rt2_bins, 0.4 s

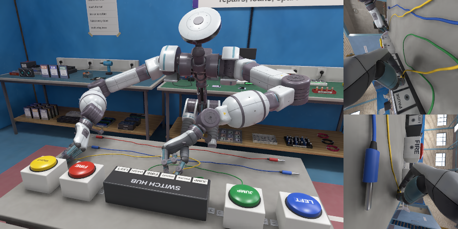R 880 -472 17, 58 -57 -59, 73 68 7, 1, tips 21 42 153, 24 73 155, 9 55 93. L 913 23 51, 80 5 -59, -1 100 7, 0, tips 21 -44 153, 24 -72 155, 9 -55 79. Camera 1619 204 567, -90 -23 -36, -25 97 0

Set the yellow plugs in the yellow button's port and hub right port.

0 124 130 148 127 127 135 255 128 131 127 128 126 127 128 128 123 128 128 128 128 128 128 255 128 128 128 128 128 128 128 128 128
